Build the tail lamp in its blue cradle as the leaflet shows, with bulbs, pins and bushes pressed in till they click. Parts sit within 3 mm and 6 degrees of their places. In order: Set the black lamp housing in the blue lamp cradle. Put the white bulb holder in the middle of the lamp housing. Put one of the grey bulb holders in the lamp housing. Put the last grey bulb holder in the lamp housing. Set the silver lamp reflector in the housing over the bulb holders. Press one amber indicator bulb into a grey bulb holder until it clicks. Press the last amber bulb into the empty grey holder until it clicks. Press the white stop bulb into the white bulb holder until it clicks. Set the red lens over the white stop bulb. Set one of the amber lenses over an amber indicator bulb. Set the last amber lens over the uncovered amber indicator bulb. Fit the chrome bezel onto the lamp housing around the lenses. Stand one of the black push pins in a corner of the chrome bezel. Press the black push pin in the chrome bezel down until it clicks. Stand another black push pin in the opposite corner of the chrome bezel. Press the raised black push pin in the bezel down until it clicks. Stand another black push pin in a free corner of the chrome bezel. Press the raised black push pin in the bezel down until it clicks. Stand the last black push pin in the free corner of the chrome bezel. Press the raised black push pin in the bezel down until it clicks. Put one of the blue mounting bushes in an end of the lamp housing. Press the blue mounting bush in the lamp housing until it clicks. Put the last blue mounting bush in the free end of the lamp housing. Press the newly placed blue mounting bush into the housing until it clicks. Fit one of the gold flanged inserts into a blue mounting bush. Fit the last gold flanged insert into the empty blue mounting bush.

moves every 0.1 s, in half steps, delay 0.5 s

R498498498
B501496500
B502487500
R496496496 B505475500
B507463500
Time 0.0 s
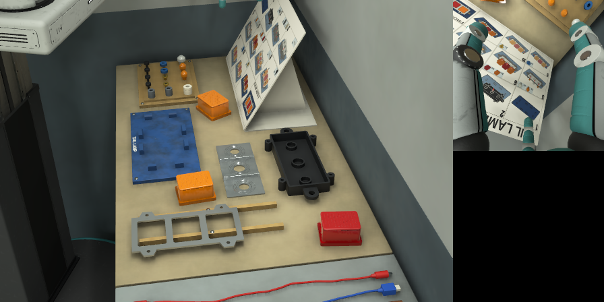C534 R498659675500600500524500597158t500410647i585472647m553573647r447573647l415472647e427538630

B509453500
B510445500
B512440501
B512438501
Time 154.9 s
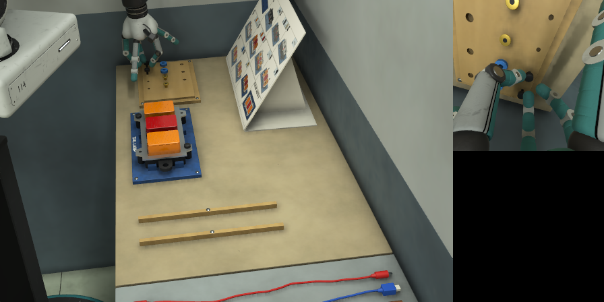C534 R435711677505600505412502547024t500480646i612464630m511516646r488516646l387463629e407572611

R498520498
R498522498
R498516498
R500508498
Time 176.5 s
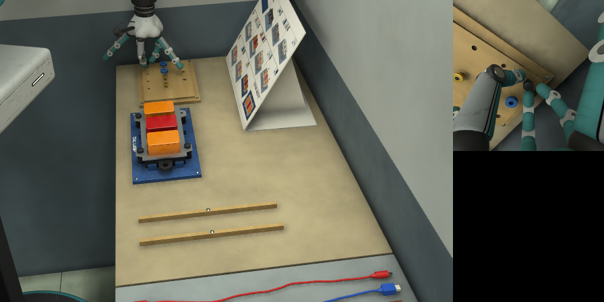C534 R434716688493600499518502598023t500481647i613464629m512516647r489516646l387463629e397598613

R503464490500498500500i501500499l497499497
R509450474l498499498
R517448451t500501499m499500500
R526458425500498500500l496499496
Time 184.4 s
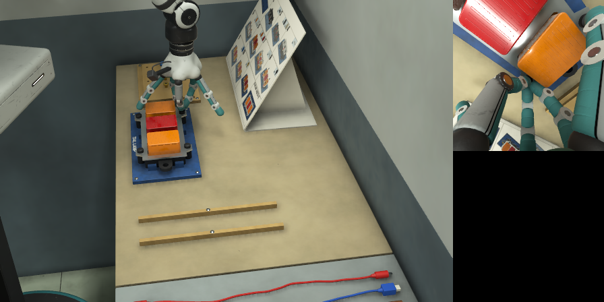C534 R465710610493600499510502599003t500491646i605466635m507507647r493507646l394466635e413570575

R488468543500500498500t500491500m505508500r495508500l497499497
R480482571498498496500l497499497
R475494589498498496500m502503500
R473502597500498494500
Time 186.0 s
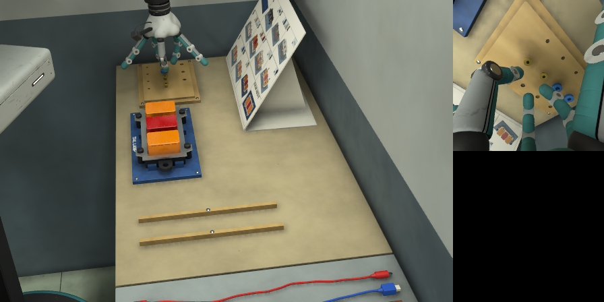C534 R452705663505600496505503600034t500475647i613463629m515520647r485520647l389464631e401580599

hold
hold
R500508498
R500520498
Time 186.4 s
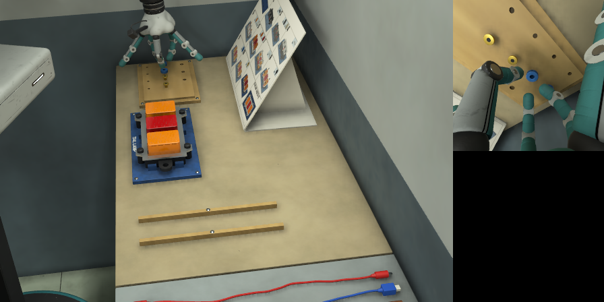C534 R448711678508600496504503600034t500475647i613463629m515520647r485520647l389464631e399591608

R498522498
R498516498
R498508498
hold
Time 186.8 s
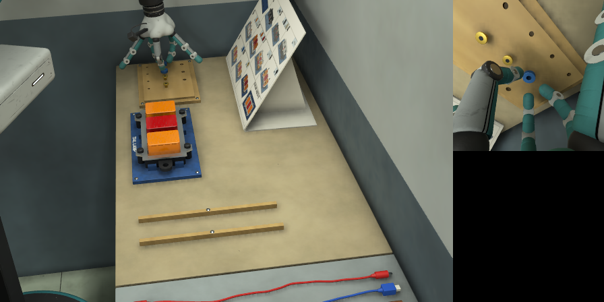C534 R448713679508600497504503600034t500475647i613463629m515520647r485520647l389464631e399592609

hold
Rt500502500m499499500r501498500
Rt500506500m497496500r503496500
Rr503496500
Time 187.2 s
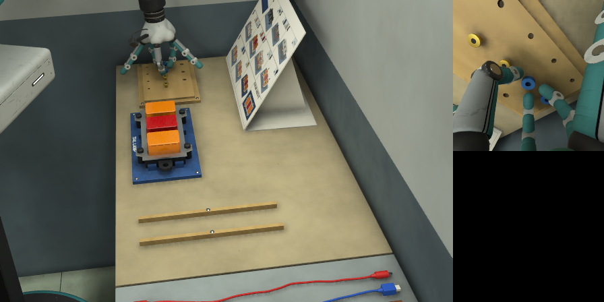C534 R448718679508600497504503600034t500475647i613463629m515520647r485520647l389464631e400595610

Rt500506500m497496500r503495500
Rt500504500m497496500r503496500
Rt500503499i499501501m498498499r502497499l499500499
Rt500504498i497501503m498497498r502497498l501500501
Rt500505498i496502504r502497498l503501502
Ri496501504l503501502
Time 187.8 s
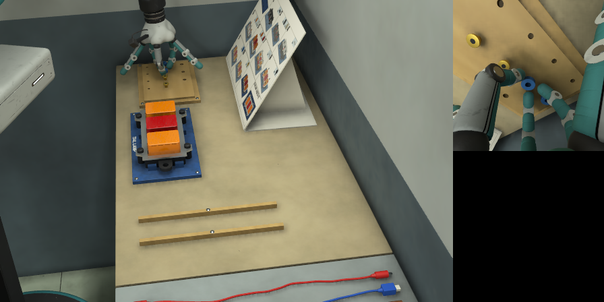C534 R448718679508600497504503600025t500480647i613463629m512517647r488517647l389464631e400595610

R498486498l502501502
R498474496500500498500i498501502l505502504
R499462482500506498500t500503498m498498499
R500456462498514498500l502501502
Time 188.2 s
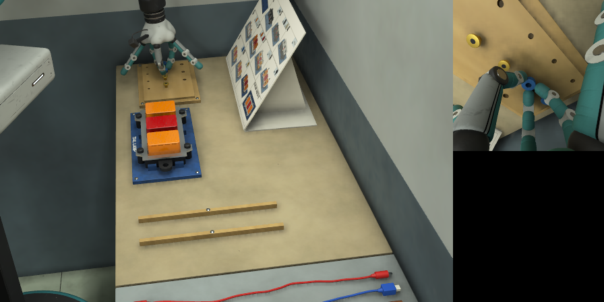C534 R448718679508600497504503600019t500483647i612464630m510514646r490514647l390464631e400595610

R500460434498530496500i499500501l502501501
R499468414496544494500
R499476406494554492500l500499500
R501482406492558492500l501500500
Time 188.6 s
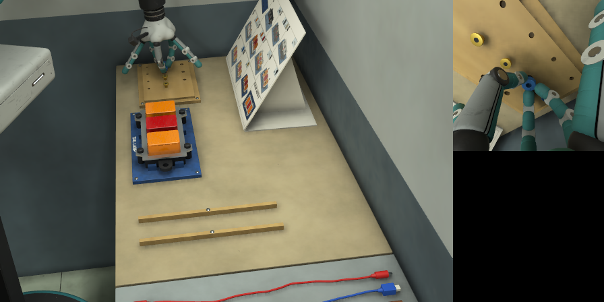C534 R448714678509600497504503600018t500484647i608465634m510514646r490515647l394466636e399591608

R501486406490560493500
R501486408490560495500l501500500
R501488406490560495500r501497499l500500501
R501490404490558495500
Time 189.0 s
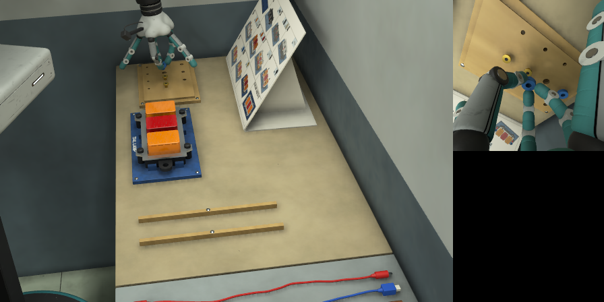C534 R448707663511599493530504595018t500484646i607465635m510514646r490514647l398467638e398578600

R501496406492550498500
R501506416492540500500t500503499l497499498
R499516442494524500500
R500522468496510500500
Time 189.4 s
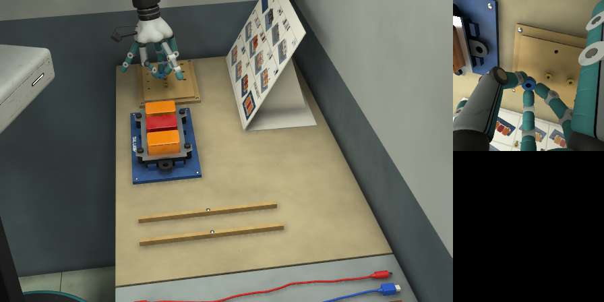C534 R449704643510598482568506573018t500484646i607465635m510514646r490514647l398467638e398571593

R499514486
R498504496
hold
hold
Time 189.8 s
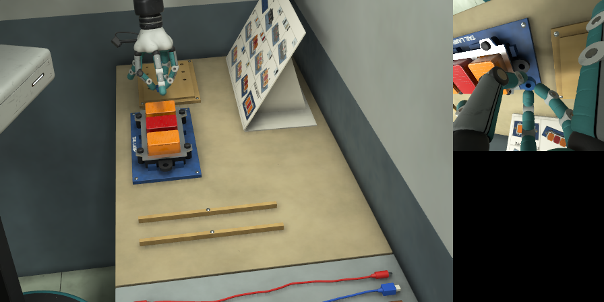C534 R449704624504597474589508545018t500484646i607465635m510514646r489514647l397466638e401569588

R498512498
R496524498502502498500
R496528498
R498522498502500500500
R498512498
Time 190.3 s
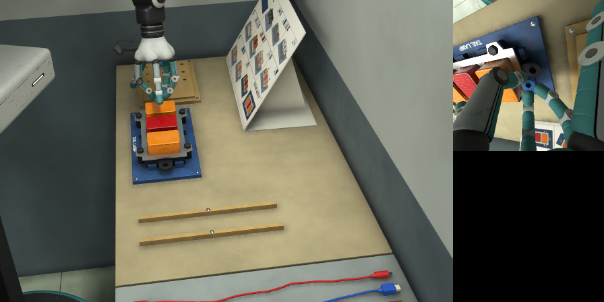C534 R450707622504596473590509543018t500484647i607465635m510514646r489514647l396466637e402570588

R498504498
R498502500
R498502500
R498502498
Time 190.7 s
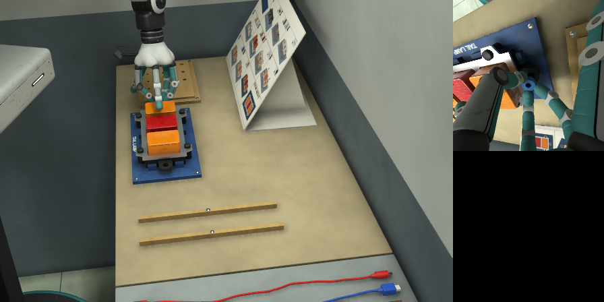C534 R449712622504596474590508542018t500484647i607465635m510514646r489514647l396466637e404573590

hold
hold
hold
Rt500502499m499499500r501498499
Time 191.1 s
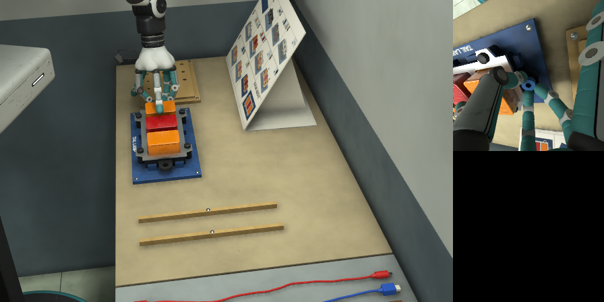C534 R449714622504597474590508542018t500484647i607465635m510514646r489514647l396466637e404573590

Rt500501500m500499500r500499500l499500500
Rt500499500m500501500r500501500
Rt500499500m501501500r499501500
Rt500499500r499501500l500500501
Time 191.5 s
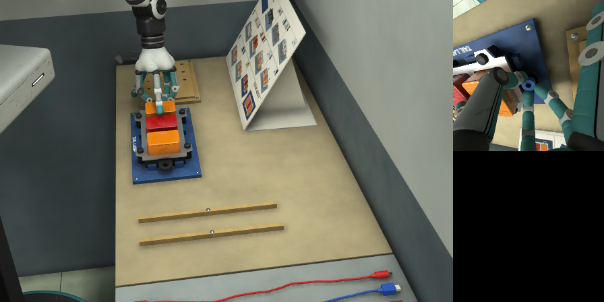C534 R449714621504597474590508542018t500484647i607465635m510514646r489514647l396466637e404573591

Rt500498500m501501500r499501500l502500501
Rt500494500i501500499m503504500r497504500l499500500
Rt500493500i503499497m504505500r497505500l496499496
Ri505498496l495499496
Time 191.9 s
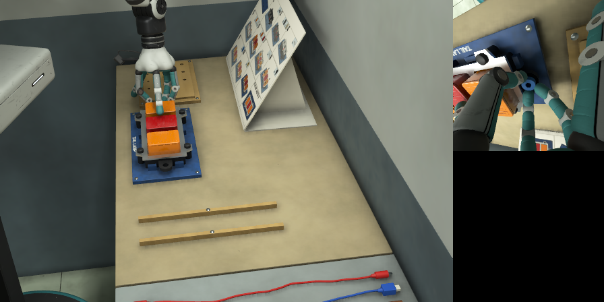C534 R449714621504597474590508542020t500483647i607465635m510515646r489515647l396466637e404573591

Ri505498496r499502500l491497492
Ri503499497l491497492
hold
R498494498504500500500
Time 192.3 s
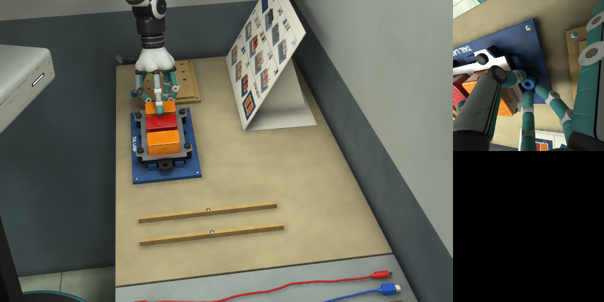C534 R449714621504597474590508542024t500480647i607465635m511516646r488516647l398467638e404573591

R498486498510500501500i501500499l497499498
R498484496510500501500l497499497
R498490496506500500500l497499497
R498496498
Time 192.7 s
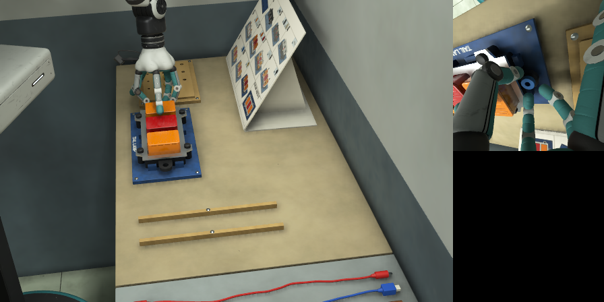C534 R449714621504597474590508542034t500475647i611464630m515520646r486520647l392465634e404573591

hold
hold
Rt500511501r505494500
hold
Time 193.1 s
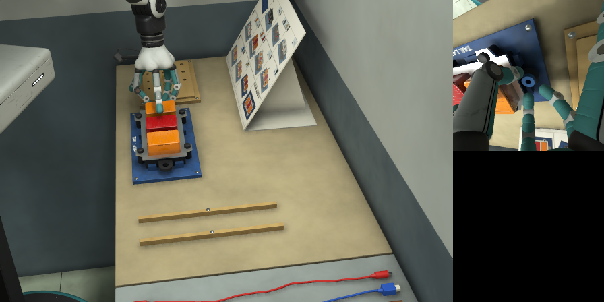C534 R449712621503598480590506542034t500475647i612464629m515520646r486520647l389464631e404570588

Rt500512500r504494500
Rt500509498r504493499
Rr504493499
Rr505494499
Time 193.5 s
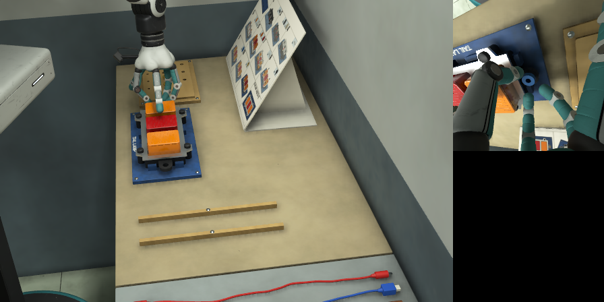C534 R449712621503598480590506543033t500475647i612464629m515520646r486520647l388464629e404570588

Rr504495500
Rt500501500r502497500
hold
hold
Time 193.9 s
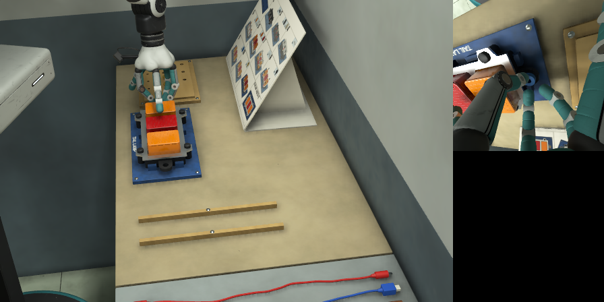C534 R449712621503598480590506542019t500488648i612464629m515520646r490513647l388464629e404570588

hold
R498504498
R498512498
R498514498
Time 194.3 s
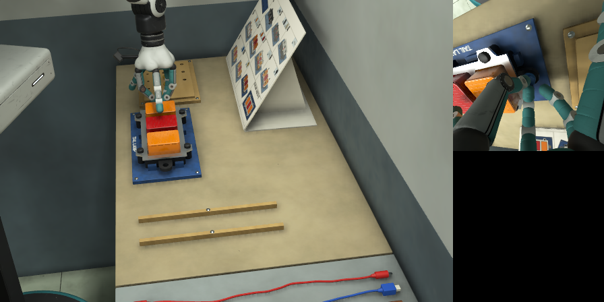C534 R449712621503598480590506542012t500492646i612464629m515520646r495507647l388464629e404570588

R498516498
R498516498r501502501
Rt500502499
R498508498t500503499r502503501
R498500498r502504502
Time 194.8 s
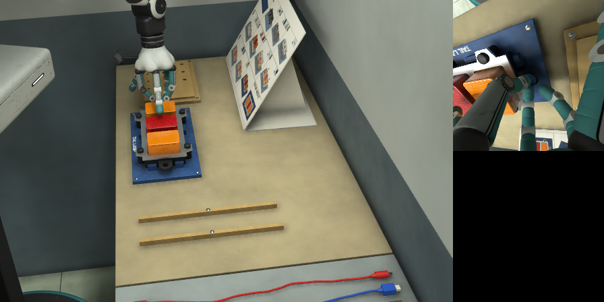C534 R449713621503598480590506542011t500491647i612464629m515520646r495506646l388464629e404571588

R498492498t500504499
R498482498
Rt500499500r499499499
R498492496
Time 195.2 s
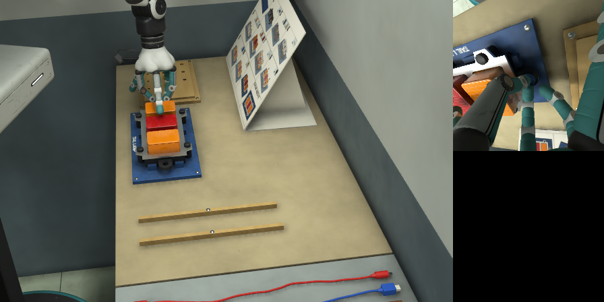C534 R449713622503598480590506542011t500491647i612464629m515520646r495506646l388464629e404572589

hold
hold
R497496522502496500500t500493500m494491500r496504500
R495494548502488500500t500490500m496494500r494507500
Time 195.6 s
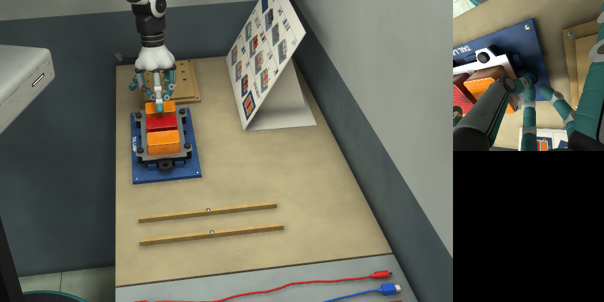C534 R449712622503598480590506543011t500494646i612464629m515520646r497509648l388464629e403570588

R496494574506474502500t500488500m499498500r493510500
R495492594510458505500t500488500m503505499r493510500
R494490604512446507500m504505500
R494492604512440509500
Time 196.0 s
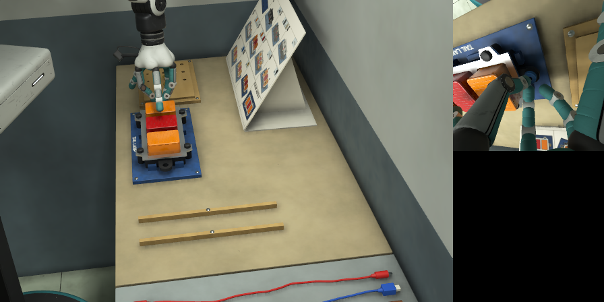C534 R449711621503598480590506542011t500492646i612464629m515520646r495507647l387464629e403570587

R496492602513436511500
R496492600511436513500
R496492602509436513500
R496494604509438515500
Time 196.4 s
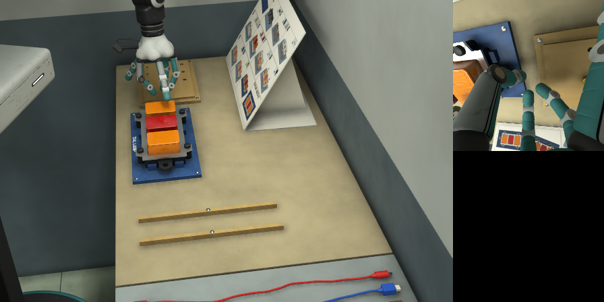C534 R449710640505599486577506563027t500478646i612464629m513517646r488517646l387464629e401574594

R496500602507444512500
R497508596505454510500
R496518570504470508500
R498526540502484504500
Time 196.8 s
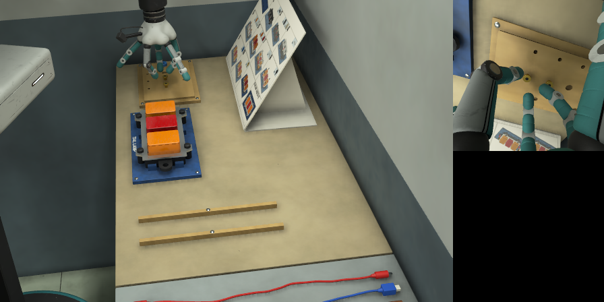C534 R448708660501600494545505589033t500475646i612464629m515520646r486520646l387464629e401580600

R497518516
hold
R498498498
hold
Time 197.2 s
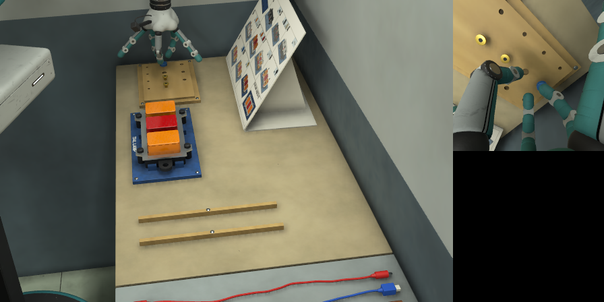C534 R447709682493600497504503600033t500475646i612464629m515520646r486520646l387464629e402596609

R500500500
R500506506
R497516512
R497520510
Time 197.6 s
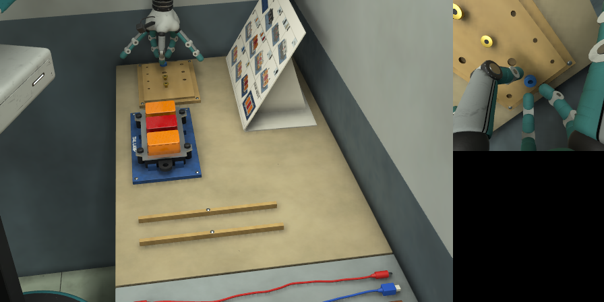C534 R446713688492600497497503600033t500475646i612464629m515520646r486520646l387464629e403604612

R498520502
R498512498
hold
hold
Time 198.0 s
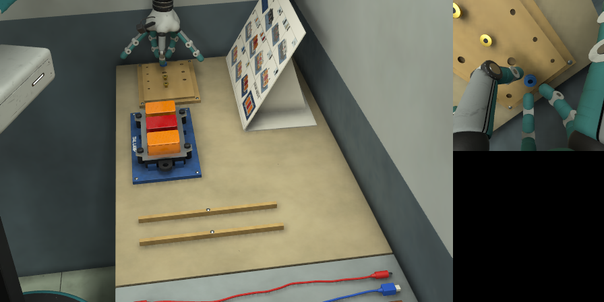C534 R447714689492600497497503600033t500475646i612464629m515520646r486520646l387464629e403606612

Rt500501500m499499500
Rt500504500m497497500r502497500
hold
Rt500504500m497496500
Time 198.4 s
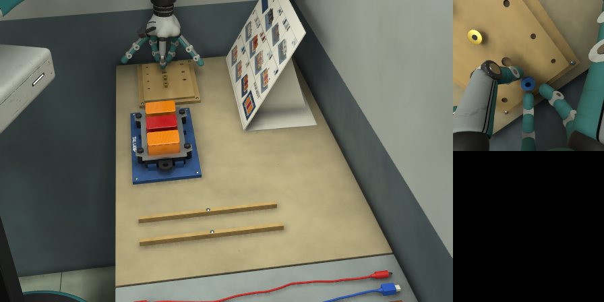C534 R446718690492600497497503600033t500475646i612464629m515520646r486519646l387464629e403610613

Rt500504500m497496500r502497500
Rt500504500m497496500r502497500
Rt500504500r502497501
Rt500501499m499499499r501500500
R498496498t500502498i496501503m498498498r501499498l504501503
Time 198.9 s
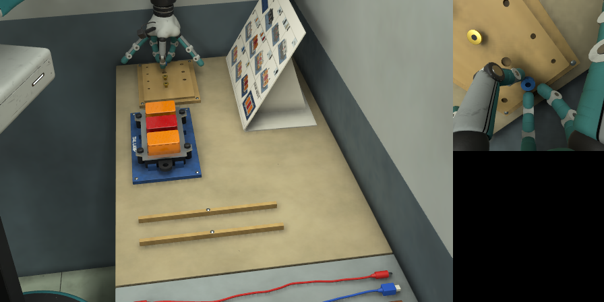C534 R446718690492600497497503600026t500479646i612464629m512517647r487517646l387464629e403610613

R498486498i495502505r501499498l506502505
R498472494t500503499i495502504m498497499r501498499l506502505
R499464476500504500500i495502504l505501504
R503462452500508500500i496501503l505501504
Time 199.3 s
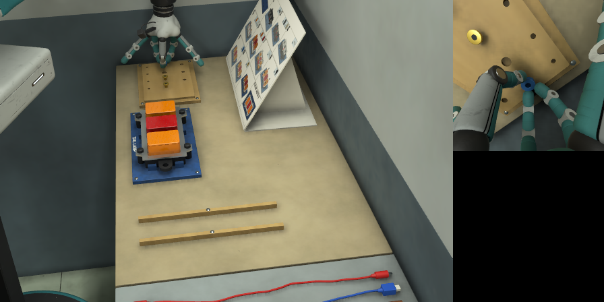C534 R447718690492600497497502600019t500482647i612464629m510514647r489515647l387464629e403610613

R506462424500518502500i496501503l504501503
R507466402500526504500l503501502
R508472390500532504500i497501502
R506476388498536504500
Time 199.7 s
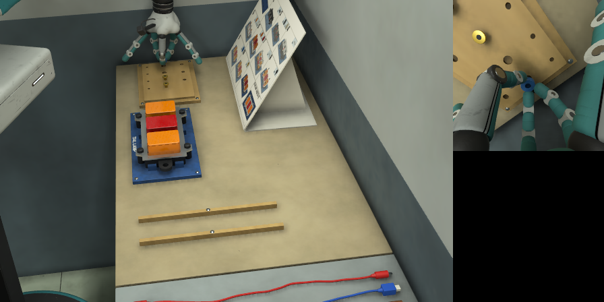C534 R446714689492600497497503600018t500483646i607465634m510513646r489515646l393465634e403608613

R506478390498540504500
R508478390498542504500
R508480390500544504500
R506482388500546506500
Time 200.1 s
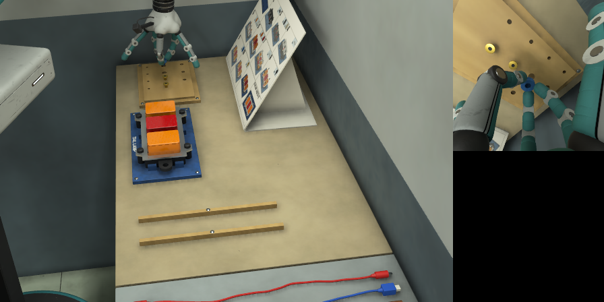C534 R448707672490599499512502599018t500483646i603467637m509513647r489515646l398467638e404591605

R506482388500548506500
R506482388502550504500
R506482388502550504500
R506482388502550506500
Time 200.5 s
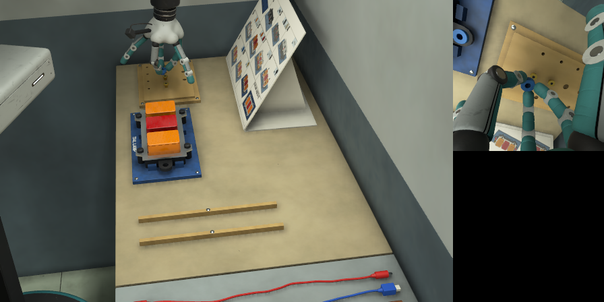C534 R450703649487599502542503591018t500483646i602467638m509513647r489515646l398467638e405575592

R506484390502550504500
R506486390502548504500
R506486388502546504500
R506488388502546502500
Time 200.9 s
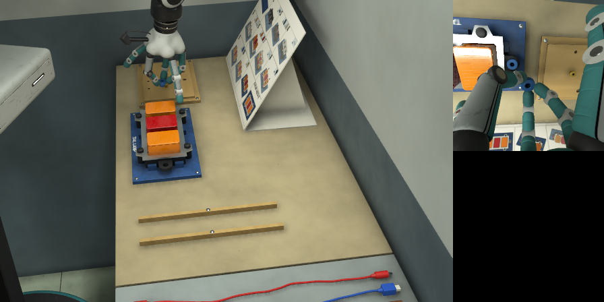C534 R452699625486599509572504569018t500483646i602467638m509513647r489515646l398467638e405565578

R506490388504544502500
R504494388504542502500
R504502388502538502500
R504512392502536500500
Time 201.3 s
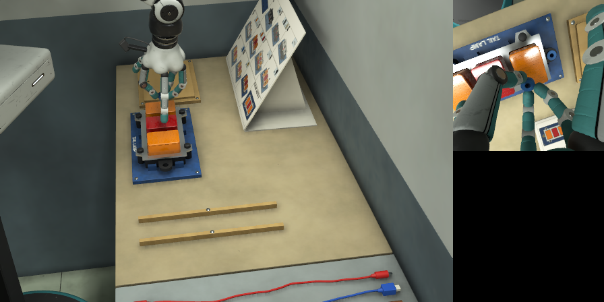C534 R455696601487598516592506539018t500483646i602467638m509513647r489515646l398467638e404557564

R503530404502530500500
R505544418500524500500
R501548448500516500500
R499544476500508500500
